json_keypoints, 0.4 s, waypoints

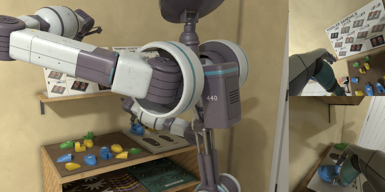R 716 -483 79, 43 -18 -88, -34 -94 2, 25, tips 23 25 153, 22 85 155, 9 56 79. L 649 67 520, 0 0 -100, -100 0 0, 119, tips 22 14 152, 30 -130 154, 6 -130 154. Camera -486 877 688, 63 -75 -22, -77 -64 0
{"right": {"points": [664.0, -462.1, 185.3, 723.4, -462.5, 78.6, 708.0, -504.4, 79.6], "thumb": [23.2, 25.4, 153.3], "index": [22.5, 85.1, 154.8], "middle": [8.7, 55.9, 78.8]}, "left": {"points": [648.9, 66.9, 639.7, 579.3, 66.9, 519.7, 718.3, 66.9, 519.6], "thumb": [21.5, 13.6, 151.9], "index": [29.9, -129.6, 153.6], "middle": [5.8, -130.2, 154.5]}}

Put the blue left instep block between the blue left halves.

{"right": {"points": [658.9, -461.8, 181.5, 715.8, -468.9, 75.1, 705.4, -497.4, 75.7], "thumb": [25.0, 43.9, 149.3], "index": [25.5, 67.1, 150.7], "middle": [8.7, 55.0, 78.8]}, "left": {"points": [648.5, 66.8, 639.9, 578.9, 66.8, 519.9, 717.9, 66.8, 519.9]}}
